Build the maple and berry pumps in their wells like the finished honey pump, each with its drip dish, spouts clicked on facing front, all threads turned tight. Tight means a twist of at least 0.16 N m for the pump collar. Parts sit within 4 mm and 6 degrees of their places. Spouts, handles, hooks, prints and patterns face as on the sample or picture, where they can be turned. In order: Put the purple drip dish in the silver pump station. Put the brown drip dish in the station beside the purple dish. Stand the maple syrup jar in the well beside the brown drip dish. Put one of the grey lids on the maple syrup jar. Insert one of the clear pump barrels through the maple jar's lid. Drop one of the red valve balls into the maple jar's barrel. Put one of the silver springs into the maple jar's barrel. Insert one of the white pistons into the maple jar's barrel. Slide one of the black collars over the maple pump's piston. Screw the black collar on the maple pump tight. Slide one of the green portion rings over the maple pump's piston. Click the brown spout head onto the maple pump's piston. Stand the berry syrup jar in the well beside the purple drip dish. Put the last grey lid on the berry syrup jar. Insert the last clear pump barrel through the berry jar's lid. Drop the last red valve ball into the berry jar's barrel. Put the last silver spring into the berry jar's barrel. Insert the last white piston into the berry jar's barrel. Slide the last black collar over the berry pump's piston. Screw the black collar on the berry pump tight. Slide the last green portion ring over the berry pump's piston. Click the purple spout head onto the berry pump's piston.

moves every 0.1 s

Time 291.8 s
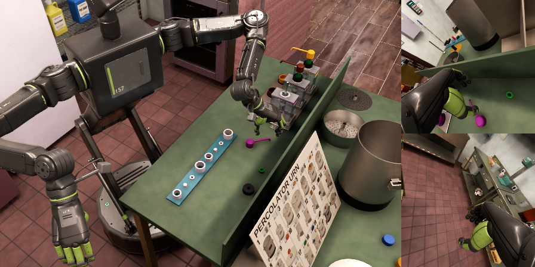C547 R429702346500600500530500405050t515514624i521579625m504580625r488580622l473582609e352665400 L560733471502600502400502497058t515489624i524417626m506417625r490460566l479461559e549666539

L479522456499496500500e494508442
L479522455499496500500
L478521456499496500500
L479521457499496500500
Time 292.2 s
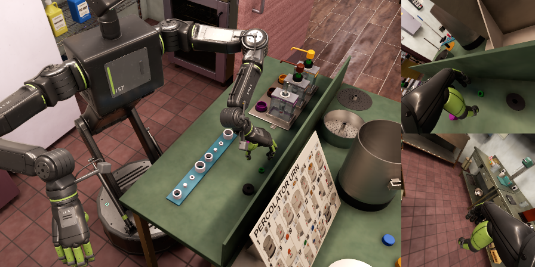C547 R429702346500600500530500405050t515514624i521579625m504580625r488580622l473582609e351664400 L551743451501600502400502490058t515489624i524417626m506417625r490460566l479461559e545671514

L481520459499496500500
L483517466499496500500e479514461
L486513473499497500500e481510469
L491508482
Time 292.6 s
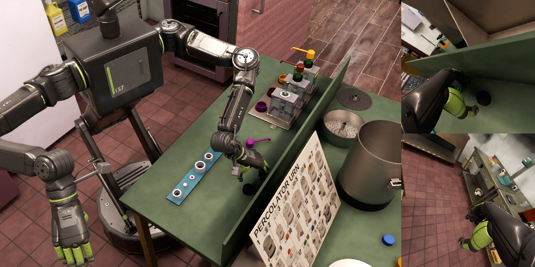C547 R429702346500600500530500405050t515514624i521579625m504580625r488580622l473582609e351664400 L543752433501600501401501484058t515489624i524417626m506417625r490460566l479461559e537677496

L495505491499499500500
L498501496
hold
hold
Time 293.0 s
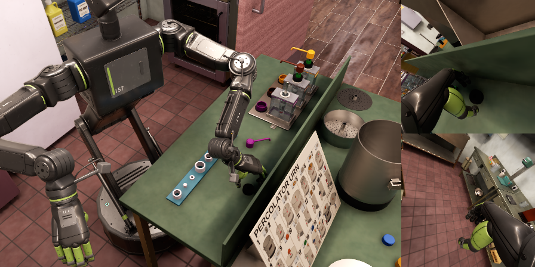C547 R429702346500600500530500405050t515514624i521579625m504580625r488580622l473582609e351664400 L541754429501600501402501483058t515489624i524417626m506417625r490460566l479461559e535679494

hold
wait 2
L502498502
hold
L501499502
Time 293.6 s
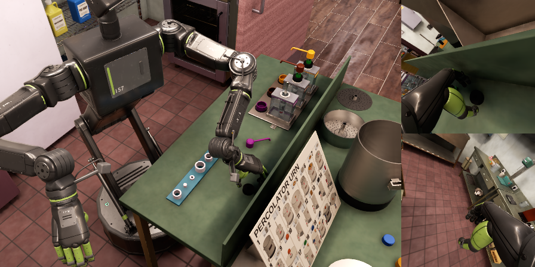C547 R429702346500600500530500405050t515514624i521579625m504580625r488580622l473582609e351664400 L541754429501600500402501483058t515489624i524417626m506417625r490460566l479461559e535679494

hold
hold
L499505502t500496500i500504500m500504500
L499511502t500493500i499502500m500503500
L500514501t500497500i500504500m500503500
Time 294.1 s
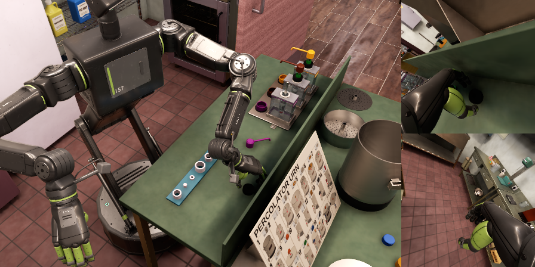C547 R429702346500600500530500405050t515514624i521579625m504580625r488580622l473582609e351664400 L541756429501600500402501483052t515486624i524419626m506420625r490460566l479461559e535680494

L500515501t500493499i500503499m500503499
L500513501t500501500i500502500m500501500
L500509501
L500504501i500499500
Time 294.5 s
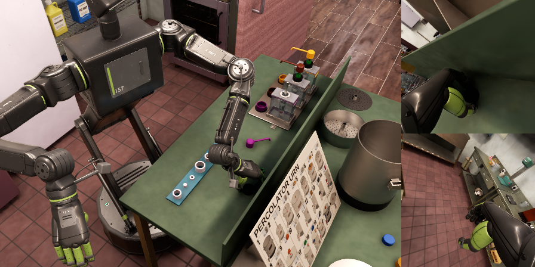C547 R429702346500600500530500405050t515514624i521579625m504580625r488580622l473582609e351664400 L541762429501600501402501483047t515483624i524421625m506421625r490460566l479461559e534684493

hold
L500499502
Lt500495500i500505500m500505500
hold
Lt500495500i500505500m500505500
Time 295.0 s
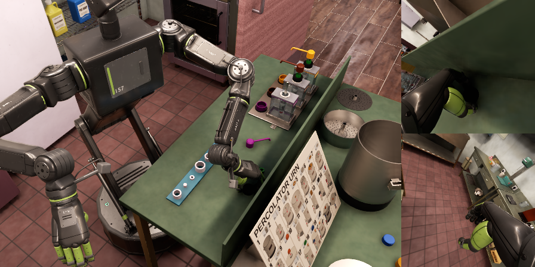C547 R429702346500600500530500405050t515514624i521579625m504580625r488580622l473582609e351664400 L541763429501600500402501483043t515483624i524424625m506425625r490460566l479461559e534684493

Lt500495500i500505500m500505500
Lt500496500i500505500m500505500
Lt500496500i500505500m500505500
Lt500499500i500501500m500501500
Lt501491498i499503499m500503499r500500499l500499499
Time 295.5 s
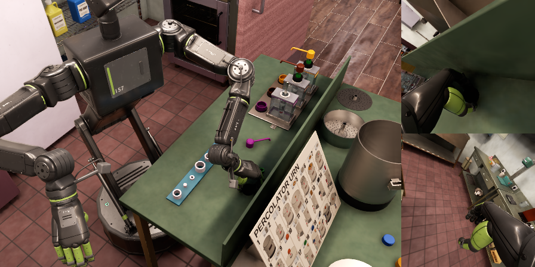C547 R429702346500600500530500405050t515514624i521579625m504580625r488580622l473582609e351664400 L541763429501600500402501483036t515480625i524429626m506429626r490460566l479461559e534684493

Lt501483496i499507498m500506497r500500497l501500498
Lt502478495i499510498m500509497l501500497
Lt501480495i499510498r500500497l501500497
Li499511498m500510497r500500497
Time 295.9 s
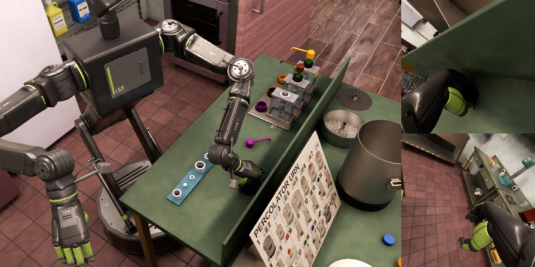C547 R429702346500600500530500405050t515514624i521579625m504580625r488580622l473582609e351664400 L541763429501600500402501483034t515478624i524429625m506430625r490460563l479461556e534684493

Lt501483496i499510498m499508497r500500497l500500498
Lt501487497i499508498m499507498r500500497l500500498
Ll500499498
L500496501r500499497l500499498
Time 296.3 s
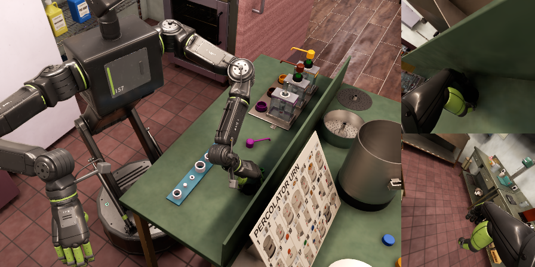C547 R429702346500600500530500405050t515514624i521579625m504580625r488580622l473582609e351664400 L541763429501600501402501483034t515479624i524429625m506430625r490460559l479460554e534684493

L500490501t502486497l500499498
L502480505e505486505
L506470512e510479511
L510465522500498501500t501485497r500499499l500499499
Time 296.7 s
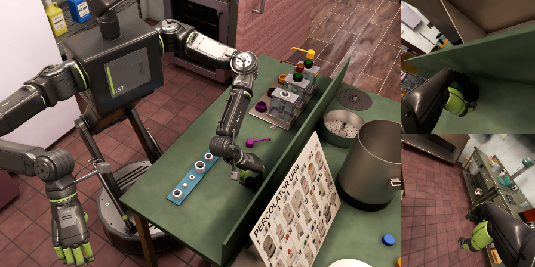C547 R429702346500600500530500405050t515514624i521579625m504580625r488580622l473582609e351664400 L542755431501600500402501483034t515479624i524429625m506430625r490459557l479460552e536679496

L515466532500497501500
L518470540500497500500t501484497l500499499
L519473543500497500500t501482496i499509498m500507498r499499499
L520476543500496500500t501480495i499510498m500508497e515484541
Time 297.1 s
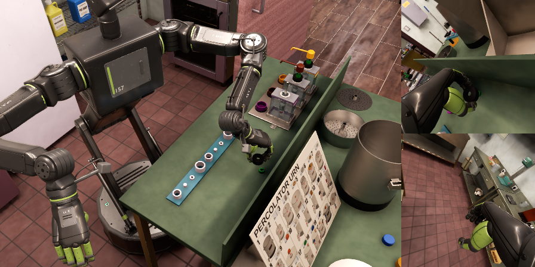C547 R429702346500600500530500405050t515514624i521579625m504580625r488580622l473582609e351664400 L549742447501600500402501478034t515478624i524429625m506430625r490458556l478458551e545671512

L521477544501496500500t502479495m500509497r499498499e512484542
L521477544501496500500t502483496i499509498m500507498e510488545
L520478545500496501500t502485497i498508498e507491546
L520477545500496500500t502483496i498509498e504492547
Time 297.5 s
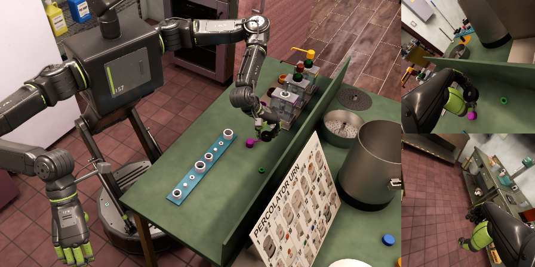C547 R429702346500600500530500405050t515514624i521579625m504580625r488580622l473582609e351664400 L558732466501600500404500472034t515478624i524429625m506430625r490457556l478458551e549665532

L520477544501497500500t501486497i499508498m500506498e501494546
L520478544501497500500t501485497e498495545
L521477544500496500500t501486497
L521477544500496500500t501485497
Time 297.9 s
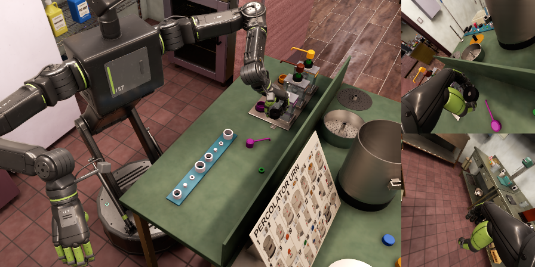C547 R429702346500600500530500405050t515514624i521579625m504580625r488580622l473582609e351664400 L568721488501600500406500467034t515478624i524429625m506430625r490457556l478458551e548663553

L520477544500497500500t501486497
L520477544500497500500
L520477544501496500500t501484496i499509498m500507498
L520477543501496500500t501482496i498510498m500508498
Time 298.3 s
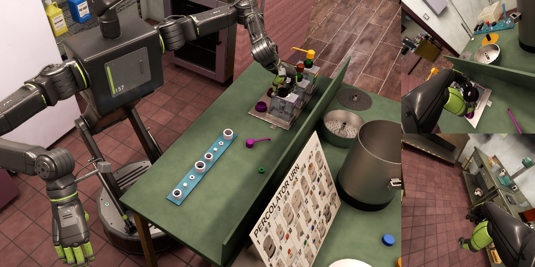C547 R429702346500600500530500405050t515514624i521579625m504580625r488580622l473582609e351664400 L577711507500600500408500462034t515478624i524429625m506430625r490457556l478458551e543667572

L519478541500497499500t501480495i498511498m500509497
L517481537500497499500t501486497i499508498m500506498
L513484530500497500500t501484497i499509498m500507498
L510488522t501486497i499508498m500506498
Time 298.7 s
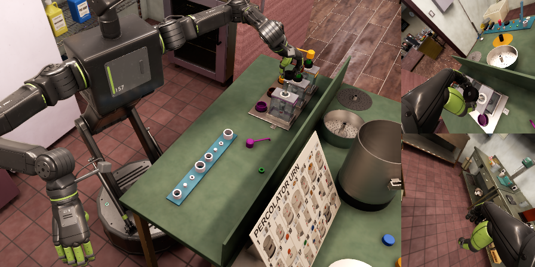C547 R429702346500600500530500405050t515514624i521579625m504580625r488580622l473582609e352664400 L584704522500600500409500458034t515479624i524429625m506430625r490457556l478458551e538671583

L506492514501499500500
L503495508
L500497503500499499500
L499499501
